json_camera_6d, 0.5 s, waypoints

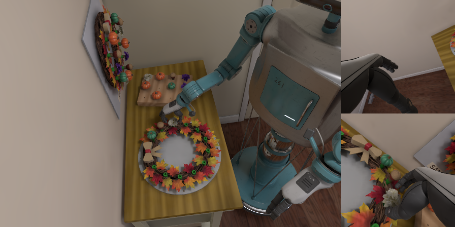R 10 34 1186, 11 61 79, -99 -1 15, 53, tips 15 13 124, 21 81 126, 4 81 125. L 314 233 653, 10 61 79, 83 -49 27, 96, tips 15 12 123, 21 -106 124, 4 -106 125. Base. Camera 1046, -10 -61 -79
{"right": {"position": [0.010, 0.034, 1.186], "rotation": [-0.097, 0.794, -0.600, -0.989, -0.010, 0.146], "gripper": 0.053, "thumb": [0.015, 0.013, 0.124], "index": [0.021, 0.081, 0.126], "middle": [0.004, 0.081, 0.125]}, "left": {"position": [0.314, 0.233, 0.653], "rotation": [-0.553, -0.624, 0.552, 0.827, -0.493, 0.271], "gripper": 0.096, "thumb": [0.015, 0.012, 0.123], "index": [0.021, -0.106, 0.124], "middle": [0.004, -0.106, 0.125]}, "base": [0.000, 0.000, 0.000]}

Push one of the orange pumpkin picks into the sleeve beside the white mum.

{"right": {"position": [-0.019, -0.048, 1.158], "rotation": [-0.096, 0.794, -0.600, -0.989, -0.010, 0.146], "gripper": 0.061, "thumb": [0.015, 0.009, 0.124], "index": [0.021, 0.085, 0.126], "middle": [0.004, 0.086, 0.125]}, "left": {"position": [0.314, 0.233, 0.653], "rotation": [-0.553, -0.624, 0.552, 0.827, -0.493, 0.271], "gripper": 0.096, "thumb": [0.015, 0.012, 0.123], "index": [0.021, -0.106, 0.124], "middle": [0.004, -0.106, 0.125]}, "base": [0.000, 0.000, 0.000]}
